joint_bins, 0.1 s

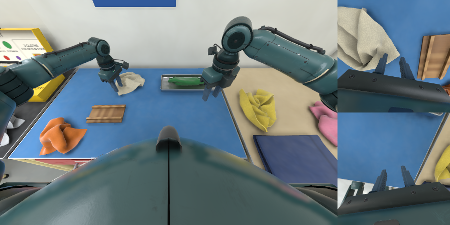R joints 79 43 -71 113 87 -103 43, 414 -164 953, 0 1 -100, 42 -91 0, 39. L joints 81 38 -87 66 84 -84 -78, 578 279 852, 1 0 -100, -96 28 -1, 34. Torso joints 356. Base. Head 0 54. Camera 102 0 1274, 58 0 -81, 0 -100 0

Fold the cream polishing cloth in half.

128 128 128 128 128 128 128 91 126 127 128 125 127 130 127 78 128 128 128 128 128 128
